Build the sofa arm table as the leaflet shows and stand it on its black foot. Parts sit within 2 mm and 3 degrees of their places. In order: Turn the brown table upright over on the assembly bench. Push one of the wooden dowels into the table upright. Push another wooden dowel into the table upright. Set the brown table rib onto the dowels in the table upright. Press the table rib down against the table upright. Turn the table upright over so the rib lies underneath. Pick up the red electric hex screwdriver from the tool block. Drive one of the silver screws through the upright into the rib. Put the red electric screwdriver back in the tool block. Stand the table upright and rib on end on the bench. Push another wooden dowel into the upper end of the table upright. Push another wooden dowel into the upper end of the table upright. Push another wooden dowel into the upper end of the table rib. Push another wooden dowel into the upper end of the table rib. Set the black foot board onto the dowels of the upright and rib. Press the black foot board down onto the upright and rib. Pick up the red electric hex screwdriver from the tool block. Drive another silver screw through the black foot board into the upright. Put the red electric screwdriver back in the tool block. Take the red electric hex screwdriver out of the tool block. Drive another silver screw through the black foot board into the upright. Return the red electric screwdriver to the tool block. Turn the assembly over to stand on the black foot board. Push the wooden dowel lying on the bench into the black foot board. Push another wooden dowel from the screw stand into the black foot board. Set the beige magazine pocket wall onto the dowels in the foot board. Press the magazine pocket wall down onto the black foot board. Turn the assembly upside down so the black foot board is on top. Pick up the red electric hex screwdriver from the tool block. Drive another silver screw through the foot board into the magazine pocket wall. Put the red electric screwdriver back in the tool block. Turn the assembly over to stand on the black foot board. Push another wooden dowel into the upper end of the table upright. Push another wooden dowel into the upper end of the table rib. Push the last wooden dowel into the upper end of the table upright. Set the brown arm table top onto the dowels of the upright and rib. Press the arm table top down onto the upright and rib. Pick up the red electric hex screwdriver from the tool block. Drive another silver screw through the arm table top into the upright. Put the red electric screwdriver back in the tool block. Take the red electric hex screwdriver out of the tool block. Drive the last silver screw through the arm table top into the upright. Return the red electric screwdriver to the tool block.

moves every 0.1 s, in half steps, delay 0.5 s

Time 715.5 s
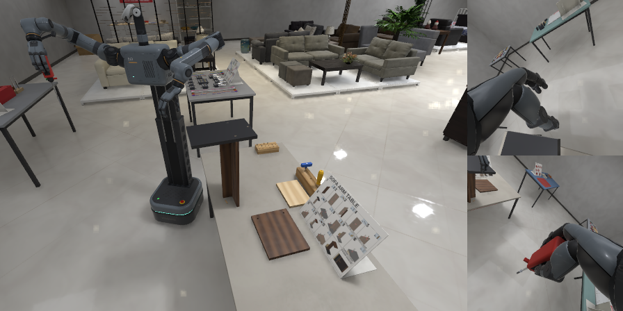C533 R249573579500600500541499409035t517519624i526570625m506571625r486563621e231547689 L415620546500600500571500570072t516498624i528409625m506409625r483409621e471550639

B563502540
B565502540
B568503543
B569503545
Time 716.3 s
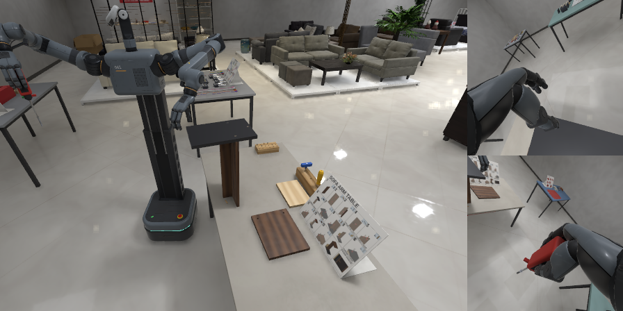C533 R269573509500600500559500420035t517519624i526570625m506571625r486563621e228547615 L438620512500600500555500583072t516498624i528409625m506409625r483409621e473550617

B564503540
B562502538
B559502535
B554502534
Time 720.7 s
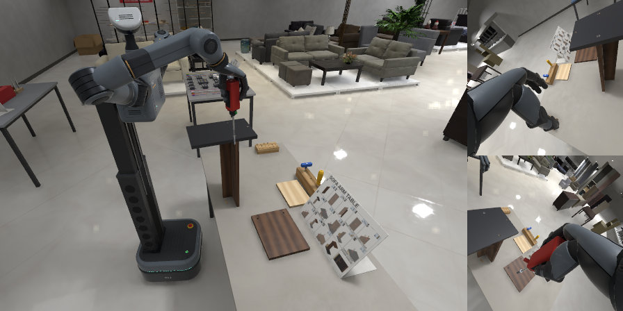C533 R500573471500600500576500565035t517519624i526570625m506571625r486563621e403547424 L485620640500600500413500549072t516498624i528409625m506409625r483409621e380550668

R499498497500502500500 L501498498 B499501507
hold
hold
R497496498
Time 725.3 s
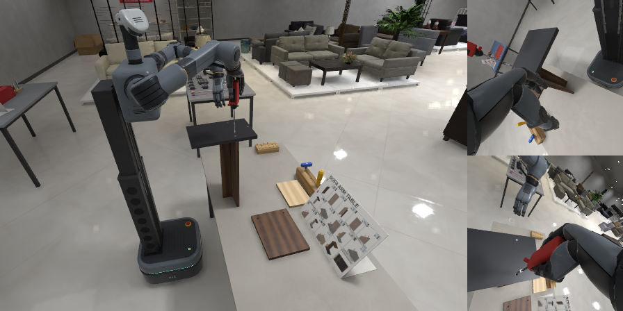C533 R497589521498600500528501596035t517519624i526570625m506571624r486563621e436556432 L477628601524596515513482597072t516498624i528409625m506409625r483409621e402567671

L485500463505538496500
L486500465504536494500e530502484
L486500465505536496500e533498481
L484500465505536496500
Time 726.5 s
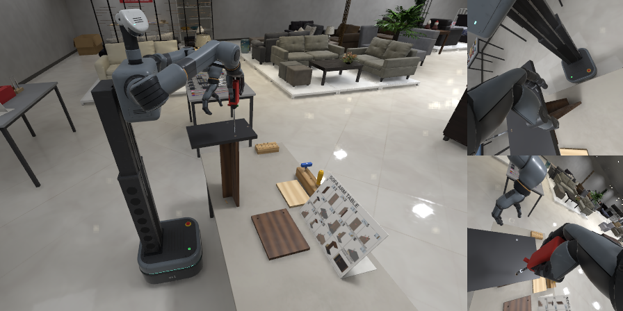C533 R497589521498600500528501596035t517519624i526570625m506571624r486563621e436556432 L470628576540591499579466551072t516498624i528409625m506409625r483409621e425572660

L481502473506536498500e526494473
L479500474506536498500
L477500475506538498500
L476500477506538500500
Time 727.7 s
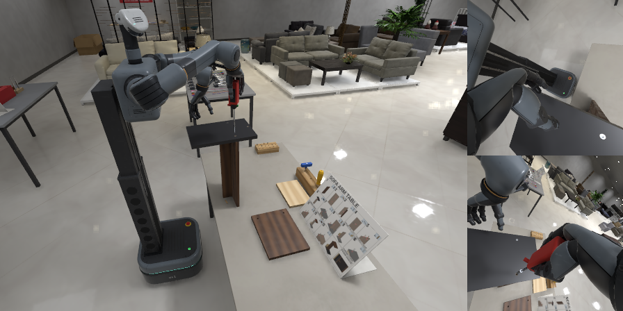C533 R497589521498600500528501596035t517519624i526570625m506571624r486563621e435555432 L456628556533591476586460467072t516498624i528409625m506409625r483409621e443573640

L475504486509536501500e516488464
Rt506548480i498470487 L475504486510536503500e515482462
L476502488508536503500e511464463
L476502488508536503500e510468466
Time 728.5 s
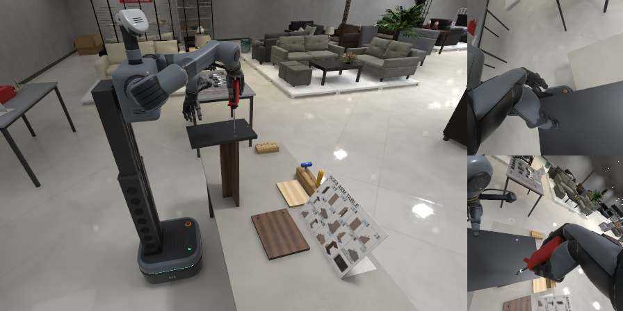C533 R497589521498600500528501596035t517519624i526570625m506571624r486563621e436556432 L446630549518595473557468424072t516498624i528409625m506409625r483409621e450570628

hold
L498500501500500500500
hold
hold
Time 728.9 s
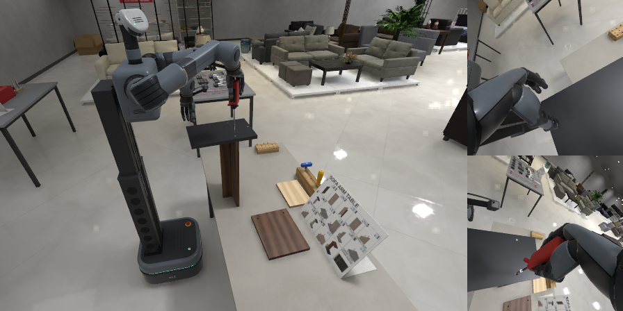C533 R497589521498600500528501596035t516519624i526570625m506571624r486563621e436555432 L441632547510597476535474410072t516498624i528409625m506409625r483409621e452563619

R500504500 L502510499
R502510499 L504520500
R504514499 L506524500
R502512499 L507524502
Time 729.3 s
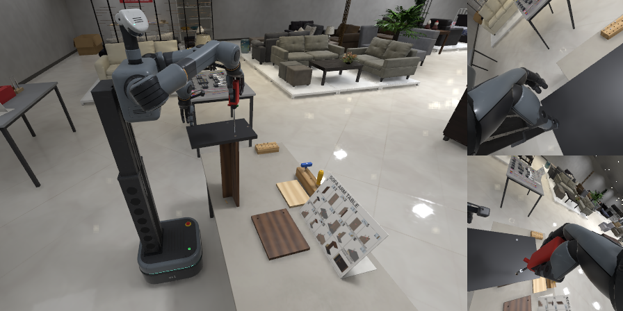C533 R497589521498600500528501596035t516519624i526570625m506571624r486563621e436556432 L440635546507597477529476407072t516498624i528409625m506409625r483409621e452563617

R500510500 L504522500
R500508500 L504520499
R498508501 L503512497
R498508501 L502504495
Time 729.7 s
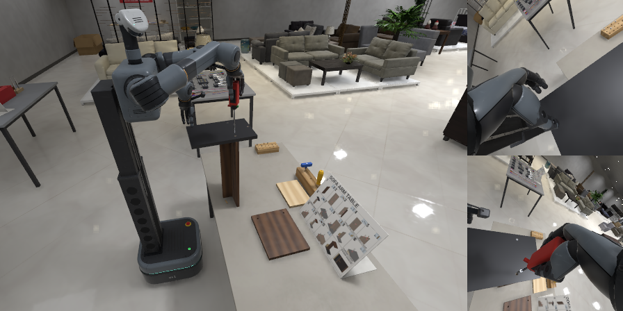C533 R497590521498600500528501596035t516519624i526570625m506571624r486563621e436556432 L440637546507597477529476407072t516498624i528409625m506409625r483409621e453564616

R498510501 L502502493
R500512500 L502502493
R502514499 L502502493
R499512498 L502500493t501501499
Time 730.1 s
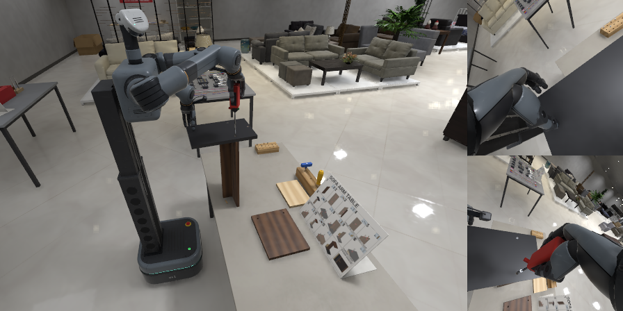C533 R498593521498600500528501596035t516519624i526570625m506571624r486563621e436556431 L442642546507597477529476407072t516498624i528409625m506409625r483409621e453567616

R499506498
hold
R498498501 Lt501501500
Rt508548480
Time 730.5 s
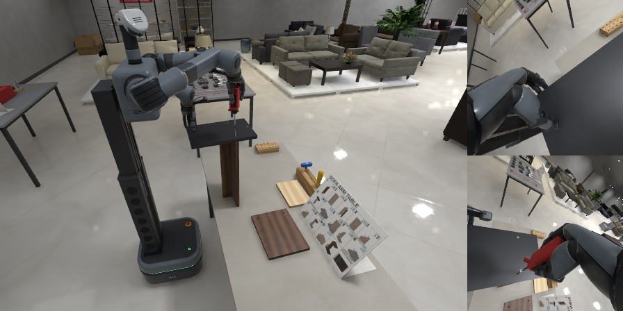C533 R498596521498600500528501596035t516519624i526570625m506571624r486563621e435557431 L442642545507597477529476407072t516497624i528409625m506409625r483409621e453567615

hold
hold
R500502500
R500506500
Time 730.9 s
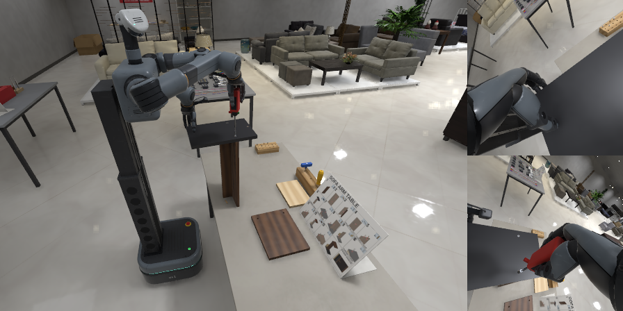C533 R498598520498600500528501596035t516519624i526570625m506571624r486563621e435557431 L442642544507597477529476407072t517498623i528409625m506409625r483409621e453568614

R500508500
R500508500
R500510500
hold
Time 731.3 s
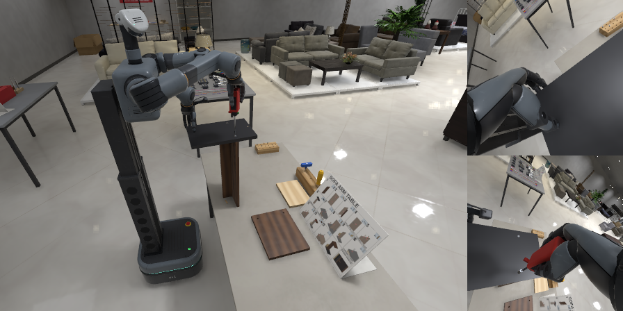C533 R498598521498600500528501596035t517519624i526570625m506571624r486563621e435557431 L442642544507597477529476407073t517498623i528409625m506409625r483409621e453568614

Lt499499501
R502510499
hold
R499512498
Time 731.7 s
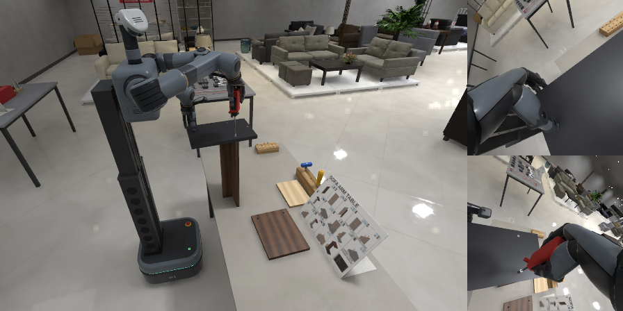C533 R498598521498600500528500596035t517519624i526570624m506571624r486563621e435557431 L442642544507597477529476407073t518498623i528409625m506409625r483409621e453568614

hold
L502502499
R502512499
Lt499499499
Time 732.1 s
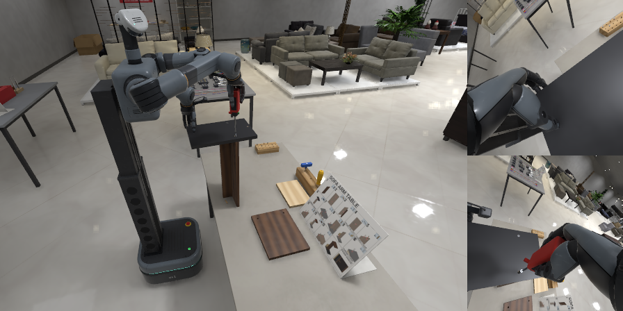C533 R498598521498600500527501596035t516519624i526569624m506571624r486563621e435557431 L442642544507597477529476407073t517498624i528409625m506409625r483409621e453568614

hold
R502510499500502500500t511549479i498471488
R502510499
hold
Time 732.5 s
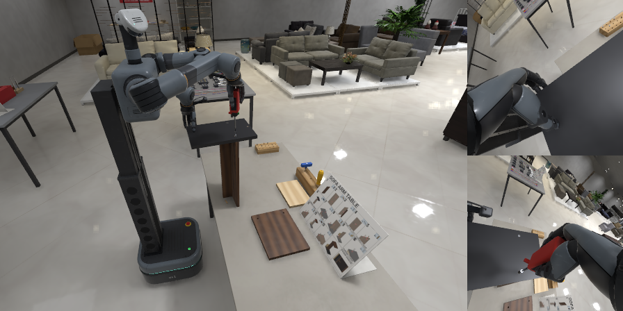C533 R497599521499600500527501596035t515519623i526569624m506571624r486563621e435557431 L442642544507597477529476407073t517498624i528409625m506409625r483409621e453568614

hold
R502510499
hold
hold
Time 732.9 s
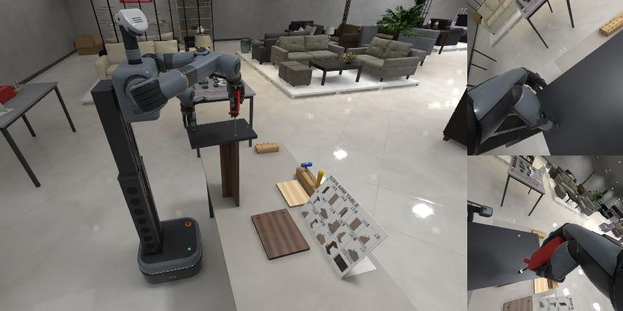C533 R498599521499600500527500596035t514519623i526569624m506572624r486563621e435558431 L442643544507597477529476407072t517498623i528409625m506409625r483409621e453568614

R500510500 Lt500499501
Rt512549479
hold
hold
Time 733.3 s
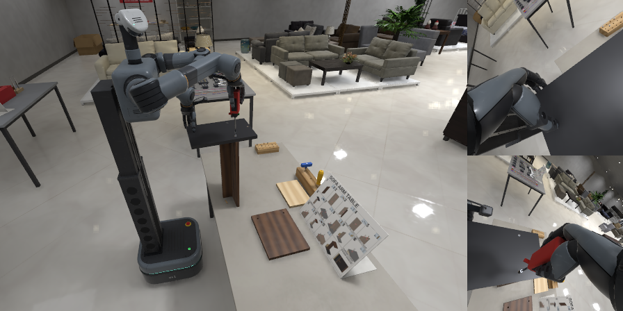C533 R498600521499600500527500596035t514519623i526569624m506572624r486563621e435558431 L442643544507597477529476407072t517498623i528409625m506409625r483409621e453568614

R502510499
hold
Rt513549479
R502510499
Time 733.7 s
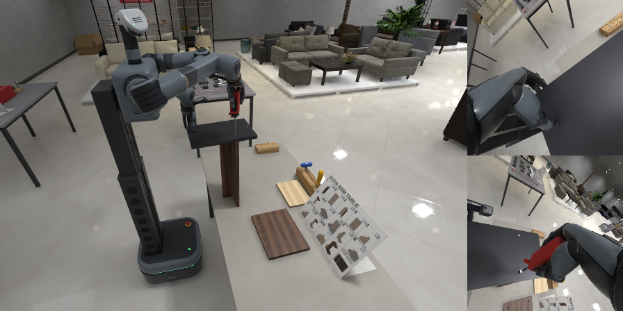C533 R497600521499600500527501596035t514519623i526569624m506572624r486563621e435558431 L442642544507597477529476407072t517498624i528409625m506409625r483409621e453568614

hold
Lt500499499
R502510499
hold
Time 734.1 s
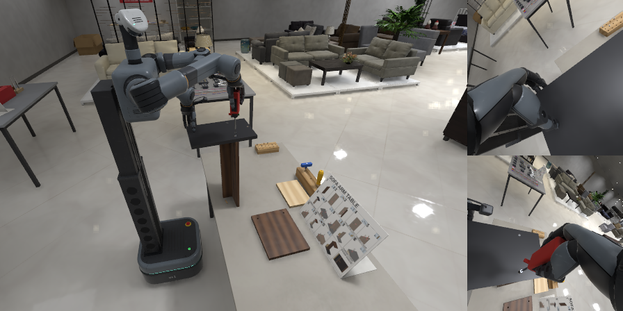C533 R498600521499600500526501596035t514519623i526569624m506572624r486563621e435558431 L442642544507597477529476407072t517498624i528409625m506409625r483409621e453568614

hold
R500510500
R500510500
R502512499 Lt499500501
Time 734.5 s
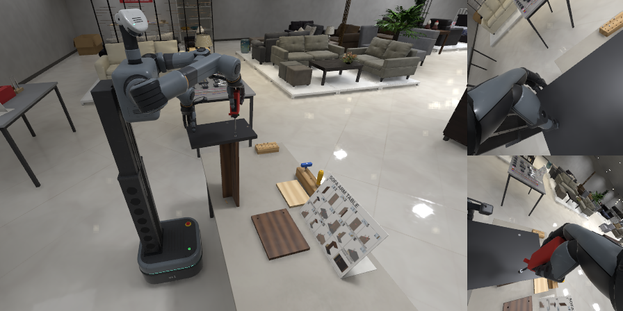C533 R498600521499600500526501596035t515519623i526569624m506572624r486563621e435558431 L442642544507597477529476407072t517498624i528409625m506409625r483409621e453568614

hold
hold
Rt514549479 Lt500499500
R501512497
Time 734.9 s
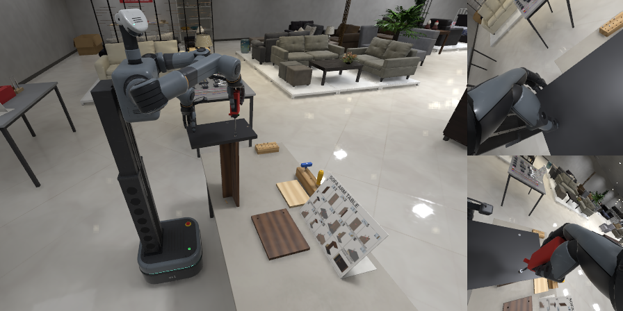C533 R498601521499600500526500596035t515519623i526569624m506572624r486563621e435558431 L442643544507597477529476407072t517498623i528409625m506409625r483409621e453568614

hold
R500512500
hold
hold
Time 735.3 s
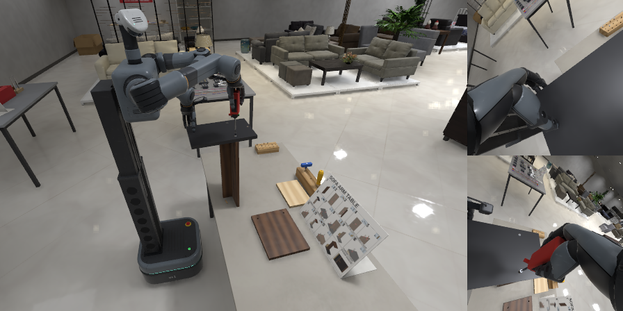C533 R498601521499600500526501597035t515519623i526569624m506572624r486563621e435558431 L442642544507597477529476407073t517498624i528409625m506409625r483409621e453568614

hold
R502512499
hold
R502512499
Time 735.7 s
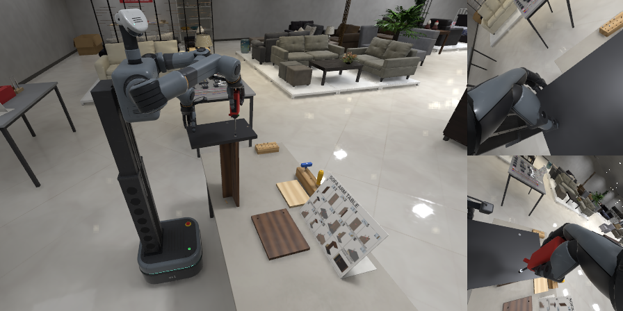C533 R498601521499600500526500597035t516519624i526569624m506571624r486563621e435558431 L442642544507597477529476407072t517498624i528409625m506409625r483409621e453568614

R502512499
hold
R502514499
hold
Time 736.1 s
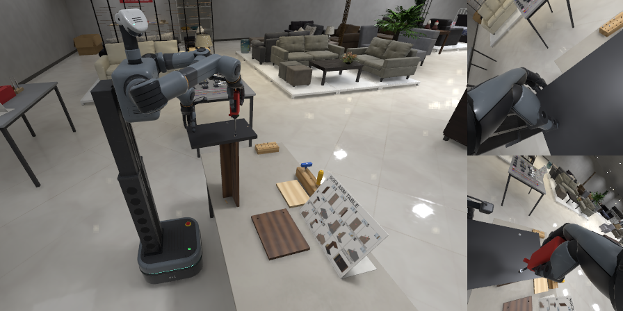C533 R498601521499600500526500597035t516519624i526569624m506571624r486563621e435558431 L442642544507597477529476407072t517498624i528409625m506409625r483409621e453568614

hold
hold
R502514499
hold
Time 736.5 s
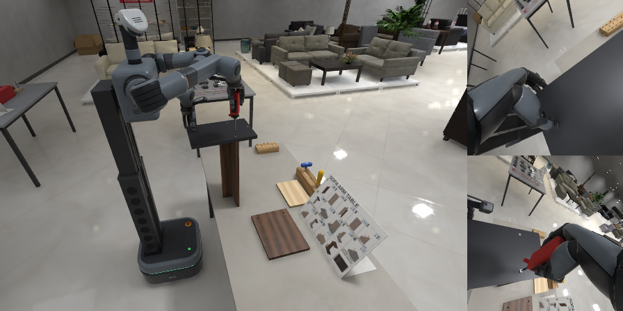C533 R498602521499600500526500597035t516519624i526569624m506571624r486563621e435558431 L442642544507597477529476407072t517498624i528409625m506409625r483409621e453568614

hold
R502514499
R502514499
hold
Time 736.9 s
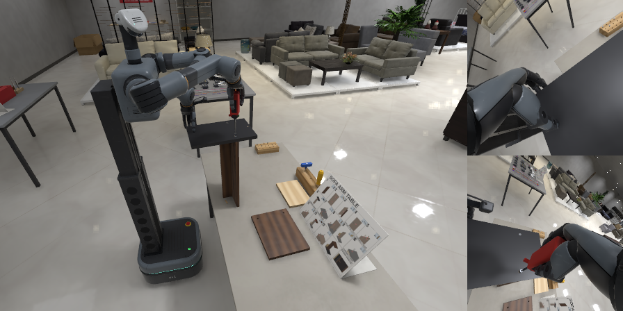C533 R498602521499600500526500597035t516519624i526569624m506571624r486563621e435558431 L442642544507597477529476407072t517498624i528409625m506409625r483409621e453568614

R502514499
hold
R502514499
hold
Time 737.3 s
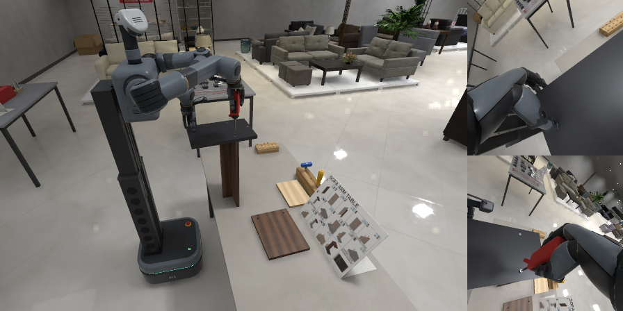C533 R498602521499600500526500597035t516519624i526569624m506571624r486563621e435558431 L442642544507597477529476407072t517498624i528409625m506409625r483409621e453568614

R501514497
R502514499
R502514499
hold
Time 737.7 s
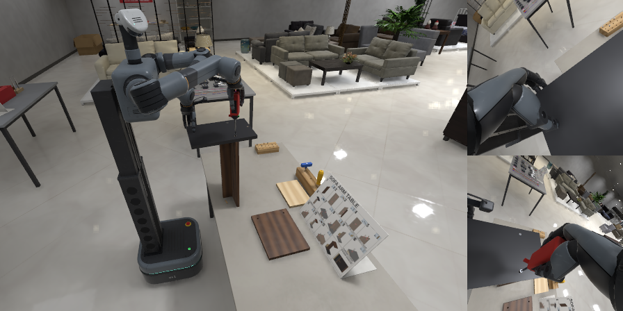C533 R498602521499600500526500597035t516519624i526569624m506572624r486563621e436558431 L442642544507597477529476407072t517498624i528409625m506409625r483409621e453568614

R502514499t515549478m499479492
R502514499
hold
R501514497
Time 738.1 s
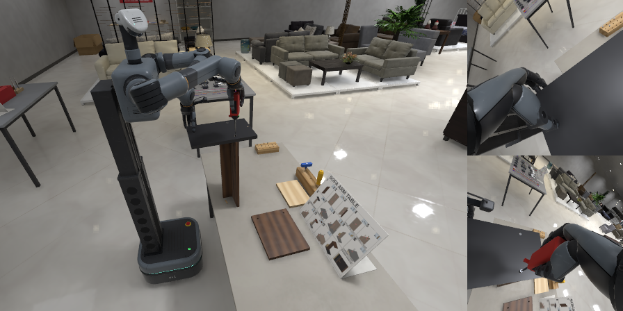C533 R498603521499600500525500597035t516519624i526569624m506572624r486563621e435558431 L442642544507597477529476407072t517498624i528409625m506409625r483409621e453568614

hold
R502514499
R502514499
hold
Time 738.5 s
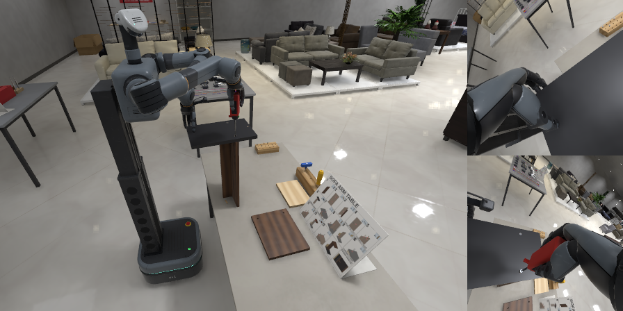C533 R498603521499600500525500597035t516519623i526569624m506572624r486563621e436558431 L442642544507597477529476407072t517498624i528409625m506409625r483409621e453568614

R502514499
R502514499
R501516497
Lt499500500
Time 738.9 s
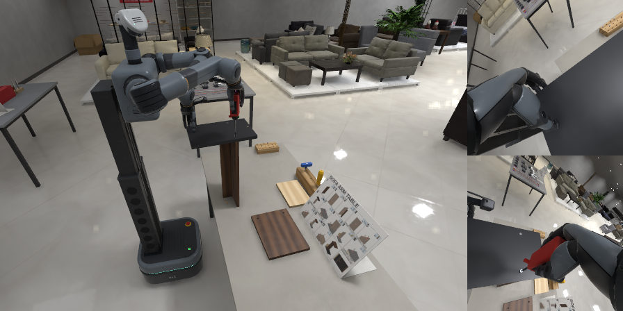C533 R498603521499600500525500597035t516519623i526569624m506572624r486563621e435559431 L442642544507597477529476407072t517498624i528409625m506409625r483409621e453568614

hold
hold
hold
R502516499
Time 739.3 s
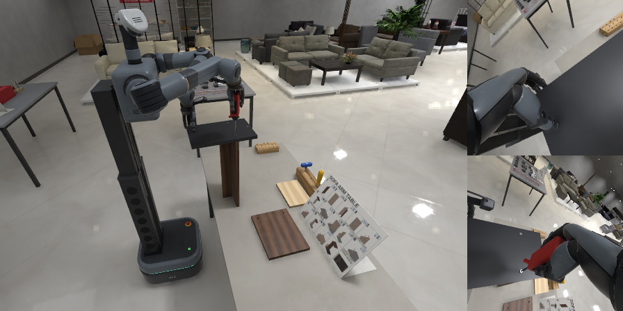C533 R498604521499600500525500597035t516519623i526569624m506572624r486563621e436559431 L442642544507597477529476407072t517498624i528409625m506409625r483409621e453568614

hold
hold
hold
R503516497
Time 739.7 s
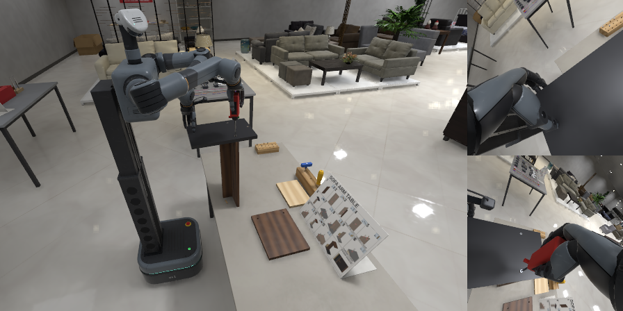C533 R498604521499600500525500597035t516519623i526569624m506572624r486563621e435559431 L442642544507597477529476407072t517498624i528409625m506409625r483409621e453568614

hold
hold
R502516499
hold
